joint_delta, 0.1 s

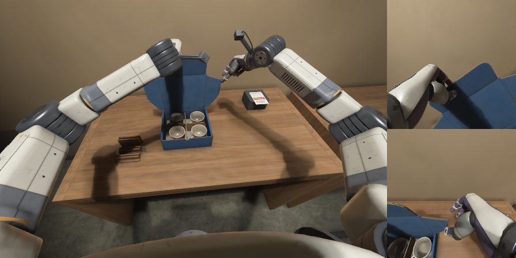R joints 72 45 -58 88 60 -63 69, 704 -206 1047, 18 53 -83, 95 -32 0, 26, tips 15 18 124, 15 75 125, 6 44 75, -10 40 66, -21 39 60. L joints 79 18 -67 95 16 -78 64, 693 -4 1121, 57 -4 -82, -82 6 -57, 0, tips 15 -38 124, 17 -51 125, 6 -44 67, -10 -40 59, -21 -39 54. Torso joints 670. Base. Camera 127 -8 1378, 65 -7 -76, -10 -99 0

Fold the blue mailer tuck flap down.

R500498499497500500498499t500500500i500500500m500500500r500499499l500500500 L456526464572364509567500t503479491i504519491m500500498r500499498l500499498 B500500500
